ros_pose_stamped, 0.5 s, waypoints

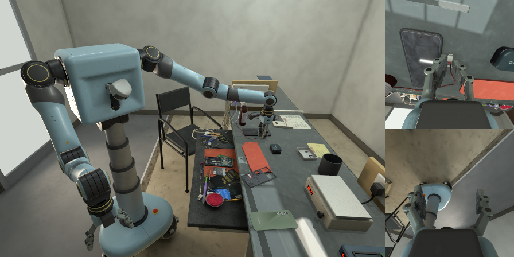R 514 -241 99, -1 0 -100, 0 -100 0, 104. L 482 668 89, 1 1 -100, 82 -58 0, 11. Camera 1007 -306 732, -66 56 -49, 65 76 -1
right_pose: {position: {x: 0.5138, y: -0.2414, z: 0.0990}, orientation: {x: 1.000, y: 0.000, z: -0.006, w: 0.001}}
right_gripper: {position: 0.1040}
left_pose: {position: {x: 0.4819, y: 0.6682, z: 0.0891}, orientation: {x: -0.888, y: -0.459, z: -0.004, w: 0.002}}
left_gripper: {position: 0.0110}

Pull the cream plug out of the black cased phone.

right_pose: {position: {x: 0.5139, y: -0.2412, z: 0.0990}, orientation: {x: 1.000, y: 0.000, z: -0.006, w: 0.001}}
left_pose: {position: {x: 0.4874, y: 0.6617, z: 0.0895}, orientation: {x: -0.898, y: -0.440, z: -0.004, w: 0.003}}
left_gripper: {position: 0.0004}
